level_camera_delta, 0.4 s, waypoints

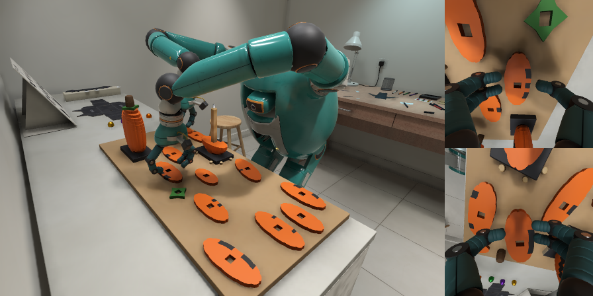R -135 332 821, -14 99 6, -42 0 -91, 40, tips 0 -29 130, 12 27 131, -12 29 131. L -140 361 602, -9 99 10, -77 -1 -63, 51, tips 0 35 132, 12 -33 132, -12 -33 133. Base. Camera 1206, 1 44 90, 100 -1 0

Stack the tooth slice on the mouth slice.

R509456495500430500485t500512495i500492497m500490497 L500501500500500500501t500501500i500500500m500500500 B500500500
